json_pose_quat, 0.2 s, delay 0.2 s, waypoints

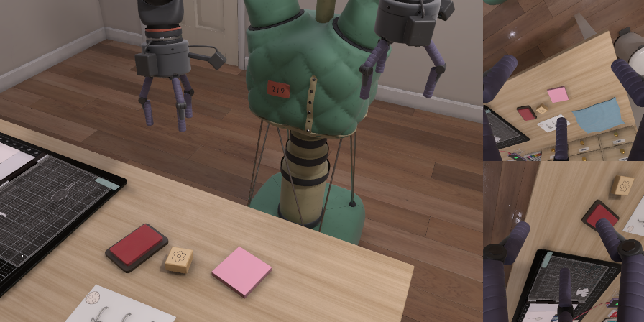R 612 -80 188, 20 15 -97, 54 81 23, 78. L 503 280 291, 0 0 -100, 0 100 0, 102. Camera 1169 355 628, -70 -37 -61, -46 89 0
{"right": {"position": [0.612, -0.080, 0.188], "rotation": [0.073, 0.294, 0.948, 0.101], "gripper": 0.078}, "left": {"position": [0.503, 0.280, 0.291], "rotation": [0.001, 0.000, -1.000, 0.000], "gripper": 0.102}}

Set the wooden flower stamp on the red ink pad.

{"right": {"position": [0.725, -0.001, 0.126], "rotation": [0.134, 0.499, 0.837, 0.180]}, "left": {"position": [0.503, 0.279, 0.291]}}
